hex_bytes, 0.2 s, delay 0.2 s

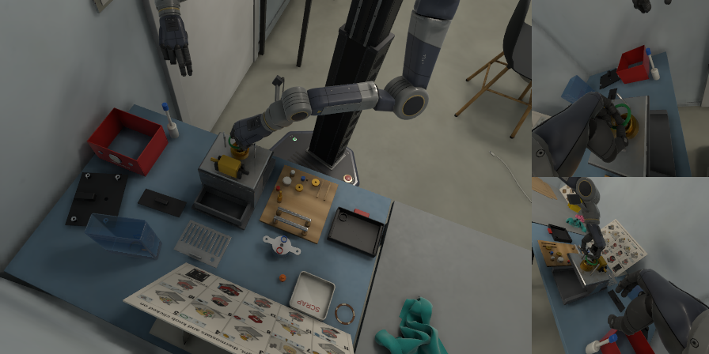R -210 756 781, 6 97 -25, 22 -26 -94, 43, tips 16 18 125, 24 76 126, 7 75 126, -10 40 66, -21 39 59. L -29 869 597, -7 99 11, 99 6 13, 0, tips 18 -37 106, 19 -53 108, 7 -44 65, -10 -41 57, -22 -41 52. Base. Camera 1068, 3 88 48, 100 -4 0

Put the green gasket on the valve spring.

8008008008008008008FE8008008008008008008008008008008008008008008007F280881E7C97FD7FBFEF800800800800800800800800800800800800800800800800800800
